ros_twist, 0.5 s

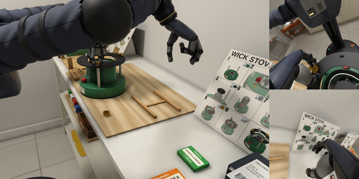R 610 -331 261, 0 1 -100, 77 -64 0, 56, tips 15 11 124, 24 82 125, 6 82 126, -10 40 66, -21 39 60. L 441 -3 183, -1 1 -100, 87 50 0, 24, tips 15 -27 124, 24 -65 125, 6 -66 125, -10 -43 56, -22 -42 51. Base. Camera 103 -832 479, 49 76 -43, 85 -53 2

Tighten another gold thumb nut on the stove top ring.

right_twist: {linear: {x: 0.000, y: 0.000, z: 0.000}, angular: {x: 0.00, y: 0.00, z: 0.00}}
right_gripper: {position: 0.056}
right_thumb: {thumb_x: 0.000, thumb_y: 0.000, thumb_z: 0.000}
right_index: {index_x: 0.000, index_y: 0.000, index_z: 0.000}
right_middle: {middle_x: 0.000, middle_y: 0.000, middle_z: 0.000}
right_ring: {ring_x: 0.000, ring_y: 0.000, ring_z: 0.000}
right_little: {little_x: 0.000, little_y: 0.000, little_z: 0.000}
left_twist: {linear: {x: -0.001, y: -0.001, z: 0.000}, angular: {x: -0.01, y: 0.00, z: 1.87}}
left_gripper: {position: 0.028}
left_thumb: {thumb_x: 0.000, thumb_y: 0.000, thumb_z: 0.000}
left_index: {index_x: 0.000, index_y: -0.005, index_z: 0.000}
left_middle: {middle_x: 0.000, middle_y: 0.000, middle_z: 0.000}
left_ring: {ring_x: 0.001, ring_y: 0.003, ring_z: 0.015}
left_little: {little_x: 0.000, little_y: 0.004, little_z: 0.011}
cmd_vel: {linear: {x: 0.000, y: 0.000}, angular: {z: 0.000}}
